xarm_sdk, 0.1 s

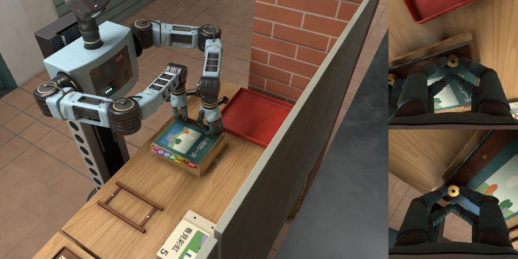R 316 125 93, 0 0 -100, 67 -75 0, 15, tips 19 -15 131, 19 16 130, -19 6 128, -19 -6 127. L 464 119 93, 0 -1 -100, 95 -33 0, 15, tips 18 15 130, 19 -16 131, -19 -7 128, -19 5 128. Base. Camera 954 -671 1048, -41 57 -71, 84 54 -5
right.set_servo_cartesian([315.6, 125.4, 92.6, -180.0, 0.3, 41.8])
right.set_gripper_position(114)
right.move_thumb(18.6, -14.9, 130.9)
right.move_index(18.6, 16.2, 130.4)
right.move_middle(-18.6, 5.8, 127.6)
right.move_ring(-18.6, -6.4, 127.4)
left.set_servo_cartesian([464.1, 119.4, 92.9, -179.9, 0.5, 71.0])
left.set_gripper_position(115)
left.move_thumb(18.3, 15.3, 130.3)
left.move_index(18.6, -16.0, 131.0)
left.move_middle(-18.6, -7.2, 127.5)
left.move_ring(-18.6, 4.9, 127.7)
base.move(0.0, 0.0, 0.0)

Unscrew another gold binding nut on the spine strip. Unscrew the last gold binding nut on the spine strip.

right.set_servo_cartesian([326.4, 118.9, 93.1, -179.9, 0.4, 77.3])
right.set_gripper_position(2)
right.move_thumb(18.5, -3.3, 126.2)
right.move_index(18.6, 1.0, 124.0)
right.move_middle(-18.6, -0.7, 124.9)
right.move_ring(-18.6, -1.0, 124.7)
left.set_servo_cartesian([475.0, 119.2, 94.1, -179.9, 0.5, 106.0])
left.set_gripper_position(4)
left.move_thumb(18.6, 5.6, 127.0)
left.move_index(18.6, 0.9, 124.1)
left.move_middle(-18.6, -0.7, 124.5)
left.move_ring(-18.6, -1.9, 124.6)
